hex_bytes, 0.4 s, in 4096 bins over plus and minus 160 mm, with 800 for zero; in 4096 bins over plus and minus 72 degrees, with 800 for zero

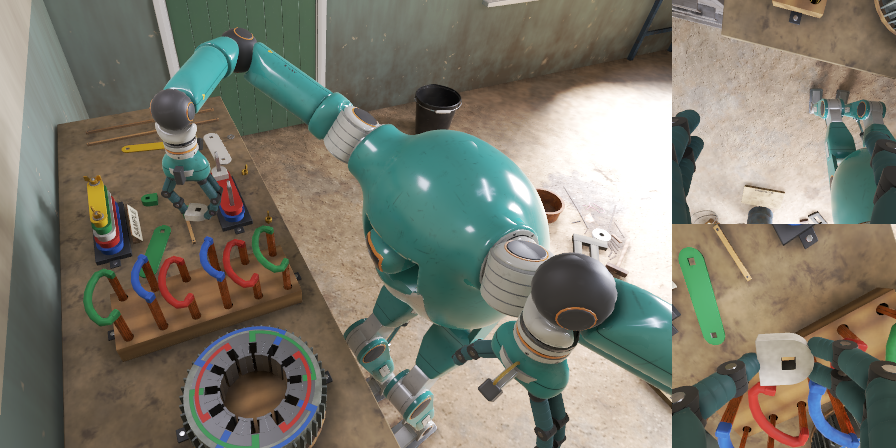R -274 663 715, 0 100 -1, 100 0 -7, 36, tips 0 -27 145, 12 26 147, -12 26 146. L 235 575 265, 0 100 0, -56 0 83, 126, tips 0 75 145, 12 -74 147, -12 -74 147. Base. Camera 846, 2 70 71, 100 -3 0

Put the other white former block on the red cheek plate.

BAA7EF895804801BFFD53800800800800800800800800800800800800800800800000800800800800800800800800800800800800
